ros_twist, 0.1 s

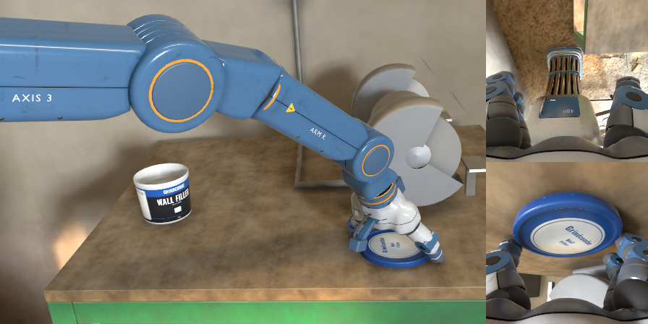R 490 -700 25, 42 -28 -87, 64 76 6, 108, tips 0 -67 116, 15 66 117, -15 61 119. L 445 -49 329, 0 0 -100, 0 -100 0, 115, tips 0 72 116, 15 -71 117, -15 -71 117. Camera -292 -602 473, 92 16 -36, 13 -99 -11

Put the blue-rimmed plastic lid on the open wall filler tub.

right_twist: {linear: {x: 0.009, y: 0.076, z: 0.113}, angular: {x: 0.00, y: 0.00, z: 0.00}}
right_gripper: {position: 0.092}
right_thumb: {thumb_x: 0.000, thumb_y: 0.000, thumb_z: 0.000}
right_index: {index_x: 0.000, index_y: 0.000, index_z: 0.000}
right_middle: {middle_x: 0.000, middle_y: 0.000, middle_z: 0.000}
left_twist: {linear: {x: 0.000, y: 0.000, z: 0.000}, angular: {x: 0.00, y: 0.00, z: 0.00}}
left_gripper: {position: 0.115}
left_thumb: {thumb_x: 0.000, thumb_y: 0.000, thumb_z: 0.000}
left_index: {index_x: 0.000, index_y: 0.000, index_z: 0.000}
left_middle: {middle_x: 0.000, middle_y: 0.000, middle_z: 0.000}
